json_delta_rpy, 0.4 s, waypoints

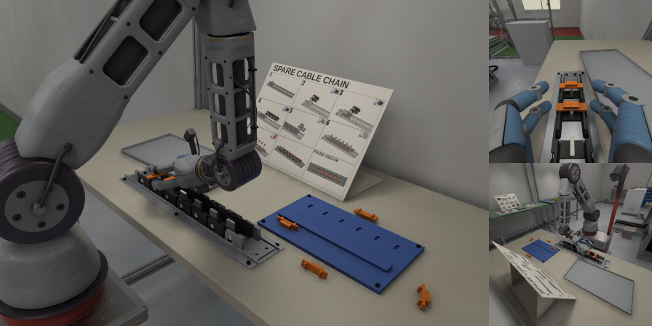R 638 166 913, 0 93 -37, 100 1 1, 64, tips 18 -40 147, 18 40 147, -18 39 147, -18 -40 147. Base. Camera 154 -574 1341, 64 64 -42, 71 -70 3

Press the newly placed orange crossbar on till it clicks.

{"arm": {"position": {"x": 1.4, "y": 0.2, "z": 8.0}, "rotation": {"roll": -0.1, "pitch": 0.7, "yaw": -0.5}, "grip": 0.34, "thumb": {"thumb_x": 0.0, "thumb_y": 8.8, "thumb_z": -1.0}, "index": {"index_x": 0.0, "index_y": -9.3, "index_z": -1.0}, "middle": {"middle_x": 0.0, "middle_y": -10.3, "middle_z": -0.9}, "ring": {"ring_x": 0.0, "ring_y": 10.2, "ring_z": -0.9}}, "base": {"forward": 0.0, "left": 0.2, "turn_left": 0.0}}
